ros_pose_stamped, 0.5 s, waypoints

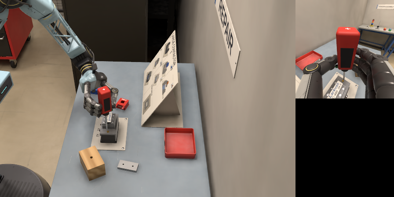R 668 56 210, 57 -77 -28, -80 -60 1, 36, tips 0 -29 175, 30 30 178, 0 30 178, -30 32 177. Base. Camera 998 -977 1186, -11 75 -66, 99 16 1
pose: {position: {x: 0.6682, y: 0.0557, z: 0.2100}, orientation: {x: 0.716, y: -0.356, z: 0.536, w: 0.272}}
gripper: {position: 0.0360}
thumb: {thumb_x: 0.0000, thumb_y: -0.0291, thumb_z: 0.1754}
index: {index_x: 0.0303, index_y: 0.0298, index_z: 0.1781}
middle: {middle_x: 0.0000, middle_y: 0.0302, middle_z: 0.1783}
ring: {ring_x: -0.0303, ring_y: 0.0316, ring_z: 0.1767}
base: {forward: 0.0000, left: 0.0000, turn_left: 0.000}

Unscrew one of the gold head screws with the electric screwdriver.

pose: {position: {x: 0.6715, y: 0.0559, z: 0.2000}, orientation: {x: 0.713, y: -0.355, z: 0.539, w: 0.274}}
gripper: {position: 0.0222}
thumb: {thumb_x: 0.0000, thumb_y: -0.0076, thumb_z: 0.1678}
index: {index_x: 0.0303, index_y: 0.0159, index_z: 0.1741}
middle: {middle_x: 0.0000, middle_y: 0.0152, middle_z: 0.1743}
ring: {ring_x: -0.0303, ring_y: 0.0270, ring_z: 0.1758}
